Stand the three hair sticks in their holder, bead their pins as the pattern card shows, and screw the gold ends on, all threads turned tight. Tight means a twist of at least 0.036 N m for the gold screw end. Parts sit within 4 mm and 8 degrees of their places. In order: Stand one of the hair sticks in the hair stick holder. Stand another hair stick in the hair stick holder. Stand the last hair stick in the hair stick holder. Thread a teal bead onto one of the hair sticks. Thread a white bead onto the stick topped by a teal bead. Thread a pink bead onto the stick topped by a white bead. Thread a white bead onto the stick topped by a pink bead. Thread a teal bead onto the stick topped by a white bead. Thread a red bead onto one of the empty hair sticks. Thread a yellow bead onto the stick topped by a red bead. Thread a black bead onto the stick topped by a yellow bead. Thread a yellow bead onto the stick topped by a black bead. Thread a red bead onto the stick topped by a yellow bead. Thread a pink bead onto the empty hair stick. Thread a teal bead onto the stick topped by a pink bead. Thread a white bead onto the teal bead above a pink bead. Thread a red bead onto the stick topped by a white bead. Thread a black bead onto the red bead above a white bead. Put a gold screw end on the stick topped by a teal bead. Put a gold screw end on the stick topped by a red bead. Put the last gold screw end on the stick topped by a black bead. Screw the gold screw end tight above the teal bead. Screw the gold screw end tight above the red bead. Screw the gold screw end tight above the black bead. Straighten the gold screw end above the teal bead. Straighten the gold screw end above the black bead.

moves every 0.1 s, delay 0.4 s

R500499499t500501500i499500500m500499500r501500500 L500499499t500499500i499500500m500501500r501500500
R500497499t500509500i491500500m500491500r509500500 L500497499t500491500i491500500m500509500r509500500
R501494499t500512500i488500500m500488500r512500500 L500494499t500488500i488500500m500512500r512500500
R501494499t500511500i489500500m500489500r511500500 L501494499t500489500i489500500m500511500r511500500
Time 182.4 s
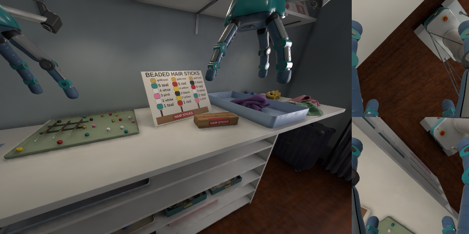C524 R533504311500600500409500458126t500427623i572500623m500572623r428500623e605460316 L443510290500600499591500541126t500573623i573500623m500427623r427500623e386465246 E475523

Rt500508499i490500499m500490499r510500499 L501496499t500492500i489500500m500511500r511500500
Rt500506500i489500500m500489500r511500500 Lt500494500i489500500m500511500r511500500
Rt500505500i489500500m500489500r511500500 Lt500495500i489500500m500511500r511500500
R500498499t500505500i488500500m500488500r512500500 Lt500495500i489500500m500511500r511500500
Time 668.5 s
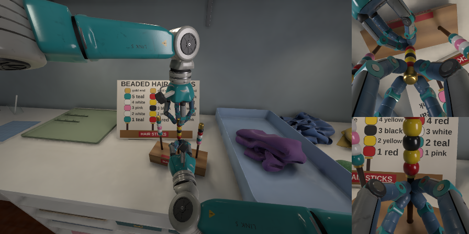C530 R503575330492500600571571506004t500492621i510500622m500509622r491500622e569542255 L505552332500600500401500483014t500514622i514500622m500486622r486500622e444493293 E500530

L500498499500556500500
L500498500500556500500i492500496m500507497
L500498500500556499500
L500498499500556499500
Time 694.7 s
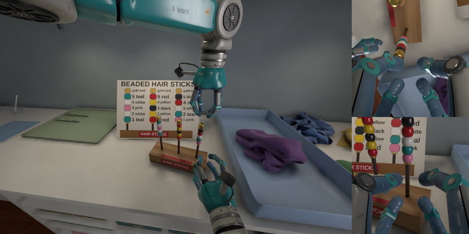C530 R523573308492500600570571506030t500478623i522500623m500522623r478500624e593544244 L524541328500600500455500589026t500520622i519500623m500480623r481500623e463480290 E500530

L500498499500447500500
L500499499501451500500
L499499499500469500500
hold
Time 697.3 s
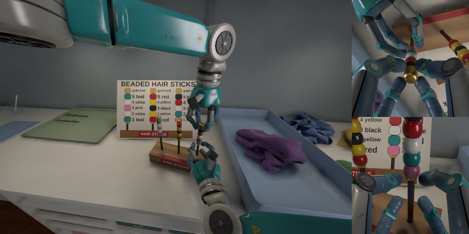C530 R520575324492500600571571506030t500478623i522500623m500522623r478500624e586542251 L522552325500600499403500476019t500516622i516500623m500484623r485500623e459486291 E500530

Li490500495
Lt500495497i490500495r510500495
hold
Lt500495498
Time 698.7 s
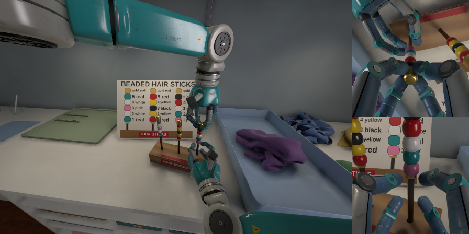C530 R520575324492500600571571506030t500478623i522500623m500522623r478500624e586542251 L522552326500600499403500476011t500513622i512500622m500489622r488500622e460486290 E500530

Rt500504500i495500500m500495500r506500499
Rt500504500i494500500m500495500r506500499
Rt500504500i495500500m500495500r506500500
Rt500504500i494500500m500495500r505500500
Rt500504500i494500500m500495500r505500500
Rt500504500i499500499m500494499r501500499
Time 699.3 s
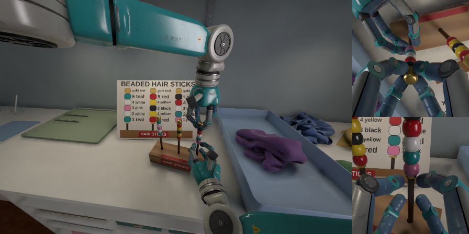C530 R520575324492500600571571506022t500482623i518500623m500518623r483500624e586542251 L522552326500600499403500476011t500513622i512500622m500489622r488500622e460486290 E500530

Rt500505500m500499499
Rt500504498i490500495m500492496r510500496
Rt500513492i477500487m500479487r523500487
Rt500519486i469500478m500470478r530500478
Rt500516488i473500481m500474481r527500480 Lm500507497r510500495
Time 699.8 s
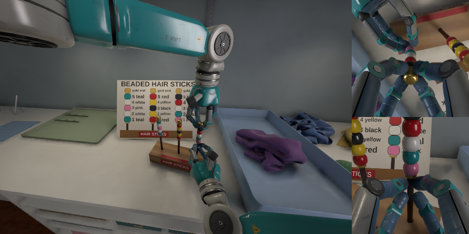C530 R520575324492500600571571506011t500488623i513500624m500512624r487500624e586542251 L522552326500600500403500476011t500513622i512500622m500489622r488500622e460486290 E500530

Ri472500480m500473480r527500479
Rt500516489i472500479m500473479r528500478
Ri471500478m500472478r529500478
Rt500517488i470500477m500471477r530500477
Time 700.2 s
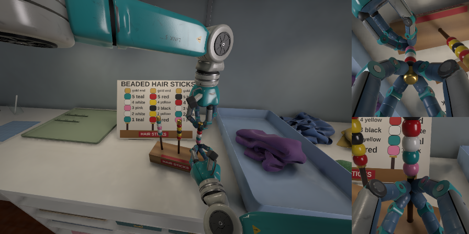C530 R520575324492500600570571506004t500492621i510500622m500510622r491500623e586542251 L522552326500600500403500476011t500513622i512500622m500489622r488500622e460486290 E500530

Rt500518487i469500475m500470475r530500475
hold
L500499499500512500500
L500499499500532500500
L500498500500547500500
L500498500500552500500
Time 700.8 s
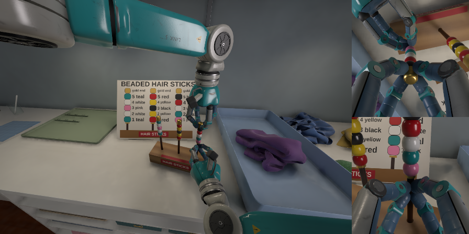C530 R520575324492500600570571506004t500492621i509500622m500509622r491500622e586542251 L522552326500600500403500476011t500513622i512500622m500489622r488500622e460486290 E500530

L500499500500553500500
L500499499500553500500
L500498499500553500500
L500498499500553500500
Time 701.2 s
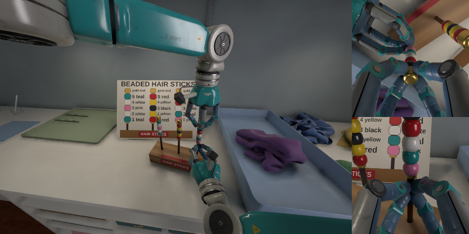C530 R520575324492500600571571506004t500492621i509500622m500509622r491500622e586542251 L522552326500600499403500525011t500513622i512500622m500489622r488500622e460486290 E500530

L500499500500553500500
L500499499500554500500
L500498499500553500500
L500498499500552500500
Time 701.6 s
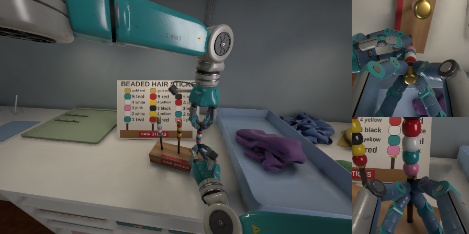C530 R520575324492500600570571506004t500492621i509500622m500509622r491500622e586542251 L522552326500600499449500586011t500513622i512500622m500489622r488500622e460485291 E500530

Ri469501475r531501474 L500499500500553500500
L500499500500554500500
L501498499500553500500
L501498499500552499500
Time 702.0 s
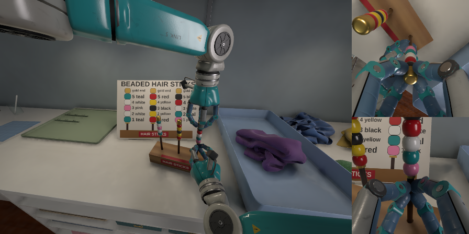C530 R520575324492500600570571506004t500492621i509500623m500509622r491500622e586542251 L522552326500600499525501597011t500513622i512500622m500489622r488500622e460484291 E500530

L500498499499553499500
L500498499500553500500
L500498499500554500500
L501498499500553500500
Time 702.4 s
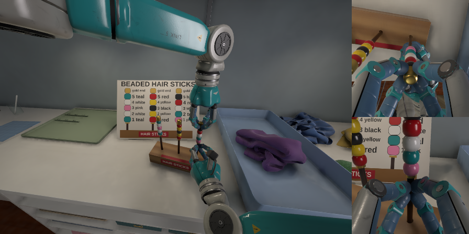C530 R520575324492500600570571506004t500492621i509500623m500509622r491500622e586542251 L522552326500600500586501551011t500513622i512500622m500489622r488500622e460484291 E500530

L500499499500553500500
L500499499500553500500
L500498499500552500500
Ri469501475r531501474 L501498499500552500500
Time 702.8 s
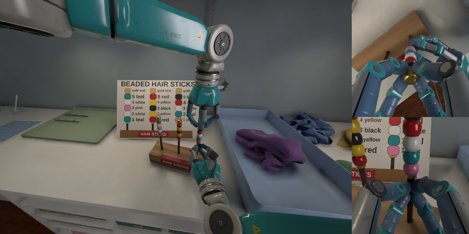C530 R520575324492500600570571506004t500492621i509500623m500509622r491500622e586542251 L522552326500600499597500475011t500513622i512500622m500489622r488500622e460483291 E500530

Ri469501475r531501474 L501498499500553500500
Rt500517488i469501475r531501474 L500498499500553500500i492501496r511501494
Ri469501475r531501474 L500498499500553500500
Ri470501475r531501474 L500498499500553500500
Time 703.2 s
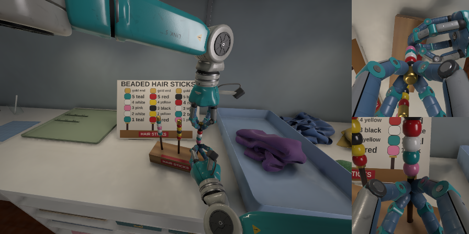C530 R520575324492500600570571506004t500492621i509500623m500509622r491500622e586542251 L522552326500600500552500414011t500513622i512500622m500489622r488500622e460483291 E500530

Ri470501475r531501474 L500498499500553500500
Ri470501476r531501474 L500498499500553500500
R500499500i470501476r531501474 L500498499500541500500
Ri470501476r531501474 L500498499500521500500
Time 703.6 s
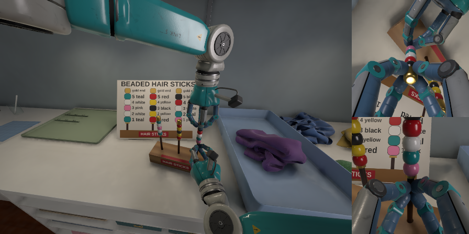C530 R520575324492500600570571506004t500492621i509500623m500509622r491500622e586542251 L522552326500600500476500403011t500513622i512500622m500489622r488500622e460483291 E500530

Ri470502476m499470475r531501474
Ri470502476m499470475r531502474
Ri470502476m499470475r531502474
Ri470502476m499470475r531502474 Lt500498499i496500498m500504498r506500497
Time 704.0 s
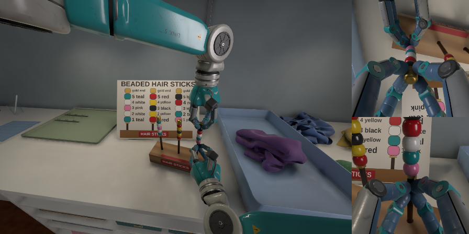C530 R520575324492500600570571506004t500492621i509500622m500509622r491500622e586542251 L522552326500600500421500438011t500513622i512500622m500489622r488500622e460482291 E500530

Ri470502476m499470475r531502474 Lt500501500i499500500m500501500r501500500
Ri470502476m499470475r531502474 L500498499500488500500t500502500i501500500m500498500r498500500e501504500
Ri470502476m499470475r531502474 L500498499500466500500t500503500i503500500m500497500r497500500
Ri470502476m499470475r531502474 L500498499500450500500t500503500i504500500m500496500r496500500
Ri470502476m499470475r531502474 L500498500500444500500r497500500
Ri470502476m499470475r531502474 L500498500500444500500
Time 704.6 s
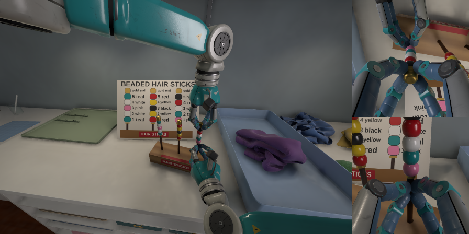C530 R520575324492500600570571506004t500492621i509500622m500509622r491500622e586542251 L522552326500600500422500438013t500514622i513500623m500488622r487500623e460482291 E500530

Ri470502476m499470475r531502474 L500499499500444500500t500501500i502500500m500497500r497500500
Ri470502476m499470475r531502474 L500499499500443500500t500502500i502500500m500497500
Ri470502475m499470474r531502473 L500499499500444500500
Ri470502475m499470474r531502473 L500498500500444500500t500501501i502500501m500498501
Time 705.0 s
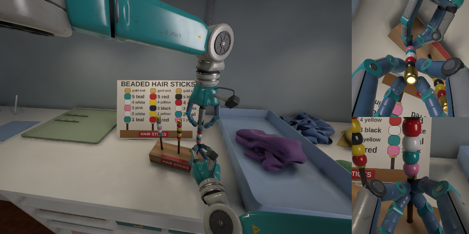C530 R520575324492500600571571506004t500492621i509500622m500509622r491500622e586542251 L522552326500600500482500402019t500517622i517500623m500484622r484500623e460483291 E500530

Ri470502475m499470474r531502473 L500498500500444500500t500501501
Ri470502475m499470474r531502473 L500499499500443500500r499500500
Ri470502475m499470474r531502473 L500499499501444500500
Ri470502475m499470474r531502473 L499499499501444501500
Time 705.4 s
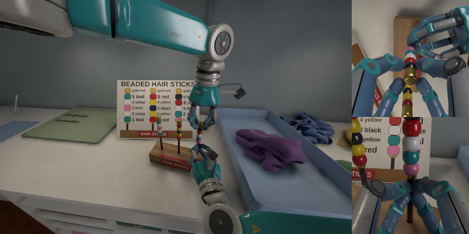C530 R520575324492500600571571506004t500492621i509500622m500509622r491500622e586542251 L522552326500600499561499421024t500519622i518500623m500482622r481500623e460483291 E500530

Ri470502475m499470474r531502473 L499498499500443500500e499504500
Ri470502475m499470474r531502473 L500498499500443500500
Ri470502475m499470474r531502473 L500499500500444500500
Ri470502475m499470474r531502473 L500499499500444500500
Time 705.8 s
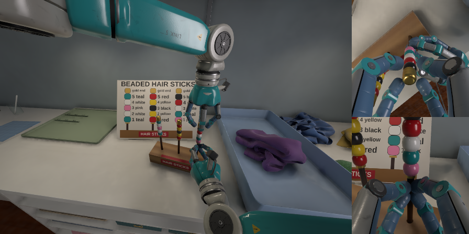C530 R520575324492500600571571506004t500492621i509500622m500509622r491500622e586542251 L522552326500600500600500491026t500520623i520500623m500481623r481500623e460483291 E500530

Ri470502475m499469474r531502473 L500499499500444500500
Ri470502475m499469474r531502473 L500499499500443500500
Ri470502475m499469474r531502473 L500499499500444500500
Ri470502475m499469474r531502473 L500498499500445500500
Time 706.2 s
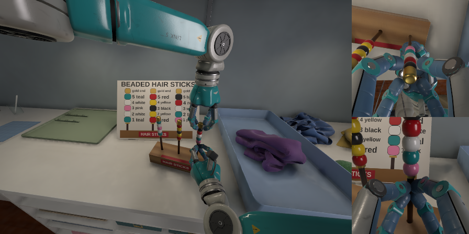C530 R520576324492500600571571506004t500492621i509500622m500509622r491500622e586542251 L522552326500600499573501568026t500520623i520500623m500480623r480500623e460485291 E500530

Ri470502475m499469474r531502473 L500498499500444500500
Ri470502475m499469474r531502473 L500499499500444501500
Ri470503475m499469474r531502473 L500499499500444501500
Ri470503476m499469474r531502473 L500498499501444500500
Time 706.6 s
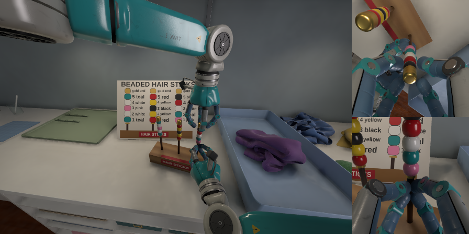C530 R520576324492500600571571506004t500492621i509500622m500509622r491500622e586542251 L522552326500600499499501600026t500520623i520500623m500480623r480500623e460485291 E500530

Ri470503476m499469474r531502473 L500498500501443500500
Ri470503476m499469474r531502473 L500499500500444500500e501504499
Ri470503476m499469474r531502473 L500499499500444500500
Rt500517489i470503476m499469474r531502473 L500499499500457500500
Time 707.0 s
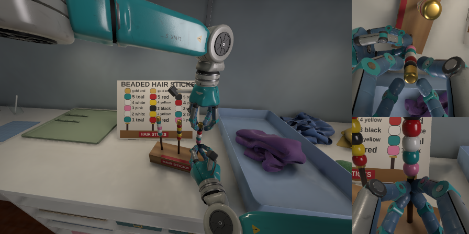C530 R520576324492500600571571506004t500492621i509500622m500509622r491500622e586542251 L522552326500600499425500567026t500520623i520500623m500480623r480500623e460485290 E500530

Ri470503476m499469474r531502473 L499499499500478500500
Ri470503476m499469474r531503473 L500499499
Ri470503476m499469474r531503473
Ri470503476m499469474r532503473
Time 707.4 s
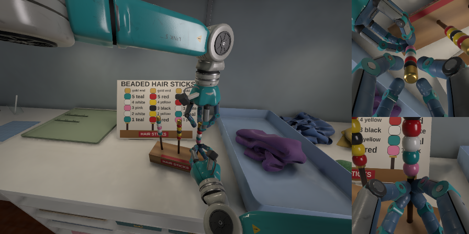C530 R520575324492500600571571506004t500492621i509500622m500509622r491500622e586542251 L522551326500600500400500492026t500520623i520500623m500480623r480500623e460486290 E500530

Ri470503476m499469474r532503473 Lt500495500i494500500m500505500r504500500
Ri470503476m499469474r532503473 L500499499
Ri470503476m499469474r532503473 Lt500494500i494500500m500506500r504500501
Ri470503476m499469474r532503473 Lr505500500
Ri470503476m499469474r532503473 L500499499500512500500t500496498i494500497m500505497r505500498
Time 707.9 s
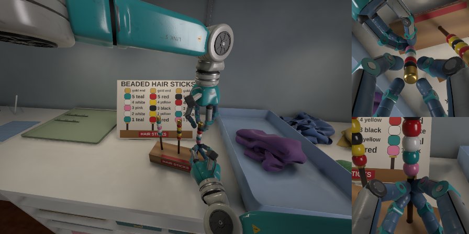C530 R520575324492500600571571506004t500492621i509500623m500509622r491500622e586542251 L522552326500600500402500481026t500520623i520500623m500480623r480500623e460486290 E500530

Ri470503476m499469474r532503473 L500499499500534500500t500499500i499500500m500501500r503500500
Rt500516489i470503476m499469474r532503473 L500499499500550500500t500499500
Ri470503476m499469474r532503473 L500498499500555500500t500499500
Ri470503476m499469474r532503473 L500498499500556500500
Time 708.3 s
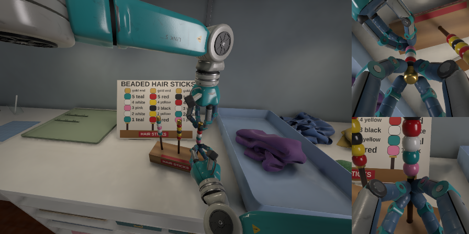C530 R520575324492500600571571506004t500492621i509500623m500509622r491500622e586542251 L522552326500600500402500481015t500514624i514500624m500486624r485500624e460486290 E500530

Ri470503476m499469474r532503473 L500499500500557500500i499500499r502500499
Ri470503476m499469474r532503473 L500499500500556500500t500498499
Ri470503476m499469474r532503473 L500498499500556500500
Ri470503476m499469474r532503473 L500498499500556500500
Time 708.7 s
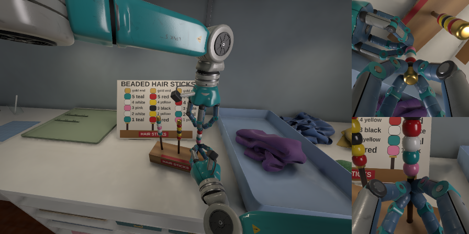C530 R520575324492500600570571506004t500492621i509500623m500509622r491500622e586542251 L522552326500600500410500543014t500514624i513500624m500486624r486500624e460486290 E500530

Ri470503476m499469474r532503473 L500498499500556500500m500501499r502500499
Ri470503476m499469474r532503473 L500499499500556500500
Ri470503476m499469474r532503473 L500499499500556500500m500502499
Ri470503476m499469474r532503473 L500498499500556500500t500498499
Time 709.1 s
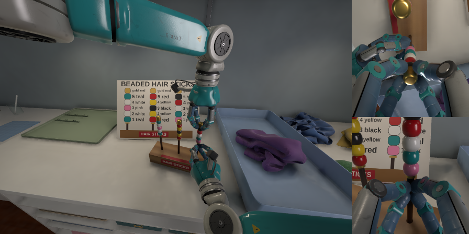C530 R520575324492500600570571506004t500492621i509500623m500509622r491500622e586542251 L522552326500600500471500596013t500513623i513500623m500486624r487500624e460485291 E500530

Ri470503476m499469473r532503472 L500498499500556500500i498500499r502500499
Ri470503476m499469473r532503472 L500498499500556500500
Ri470503476m499469473r532503472 L500498499499556500500
Ri470503476m499469473r532503472 L500498499499556500500m500502499
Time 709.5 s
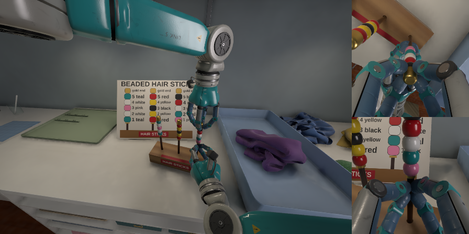C530 R520575324492500600570571506004t500492621i509500623m500509622r491500622e586542251 L522552326500600500552501586013t500513623i514500623m500487623r487500623e460484291 E500530

Ri470503476m499469473r532503472 L501498499500556500500
Ri470503476m499469473r532503472 L500498500500556500500
Ri470503476m499469473r532503472 L500498499500557500500i497500499m500503499
Ri470503476m499469473r532503472 L500498499500557500500
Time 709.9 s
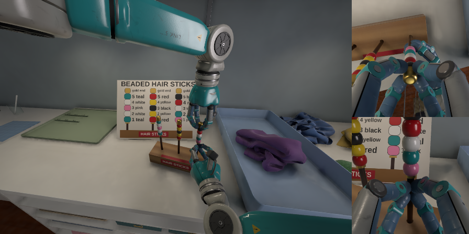C530 R520575324492500600570571506004t500492621i509500622m500509622r491500622e586542251 L522552326500600499598501520013t500513623i513500623m500487623r487500623e460484291 E500530

Ri470503476m499469473r532503472 L500498499500556500500
Ri470503476m499469473r532503472 L500498499500556500500
Ri470503476m499469473r532503472 L500498499499556500500
Ri470503476m499469473r532503472 L500499499499556500500r502500498
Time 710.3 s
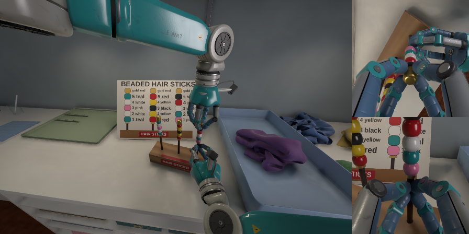C530 R520575324492500600570571506004t500492621i509500622m500509622r491500622e586542251 L522552326499600499580500440013t500513623i513500623m500487623r487500623e461483291 E500530

Ri470503476m499469473r532503472 L500499499500556500500
Ri470503476m499469473r532503472 L500498499500557500500m500503499
Ri470503476m499469473r532503472 L500498500500556500500r503500499
Ri470503476m499469473r532503472 L500498499500543500500
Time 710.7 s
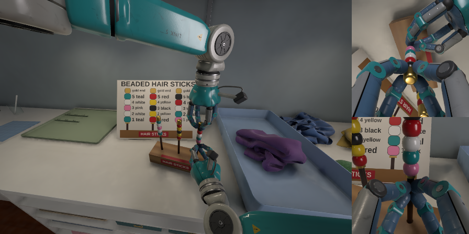C530 R520575324492500600570571506004t500492621i509500623m500509622r491500622e586542251 L522552326499600500510500401013t500513623i513500623m500487623r487500623e461483291 E500530

Ri470503476m499469473r532503472 L500498499500522500500
Ri470504476m499469473r532503472 Lm500503498
Ri470504476m499469473r532503472
Ri470504476m499469473r532503472
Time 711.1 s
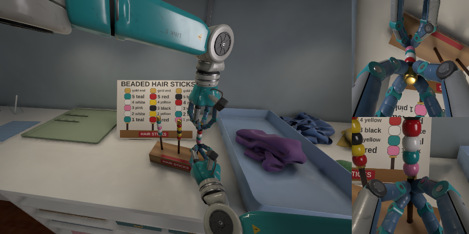C530 R520575324492500600570571506004t500492621i509500623m500509622r491500622e586542251 L522552326500600500434500425012t500513623i513500623m500487623r487500623e460482291 E500530

Ri470504476m498469473r532503472 Lt500506499i505500499m500496499r495500499
Ri470504477m498469474r532503472 Lt500507499i507500499m500494499r494500499
Ri470504477m498469474r532503472 L500497499500488500500t500507499i507500499m500493499r493500499
Ri470504477m498469473r532503472 L500498499500466500500t500503501i504500501m500495501r496500501e499505499
Rt499515490i470504477m498469473r532503472 L500499500500449500500
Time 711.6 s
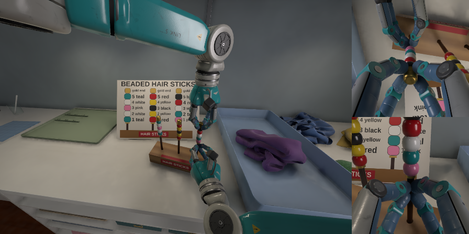C530 R520575324492500600570571506004t500492621i509500622m500509622r491500622e586542251 L522552326500600500421500439012t500513623i513500623m500487623r487500623e460482291 E500530

Ri471504477m498469473r532503472 L500499499500445500500m500499501
Ri471504477m498469473r532503472 L500498499501444500500
Ri471504477m498469473r532503472 L500498499501444500500
Ri471504477m498469473r532503472 L500499500500444500500
